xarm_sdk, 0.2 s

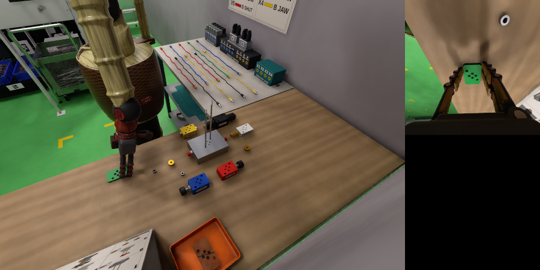R 440 -273 26, -8 -33 -94, 96 -28 2, 49. Base. Camera 937 -314 650, -48 46 -74, 69 72 0
arm.set_servo_cartesian([439.9, -272.5, 26.3, 179.0, 19.7, 73.3])
arm.set_gripper_position(317)
base.move(0.0, 0.0, 0.0)

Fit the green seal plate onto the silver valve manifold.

arm.set_servo_cartesian([438.7, -272.4, 41.4, 179.6, 19.8, 73.5])
arm.set_gripper_position(244)
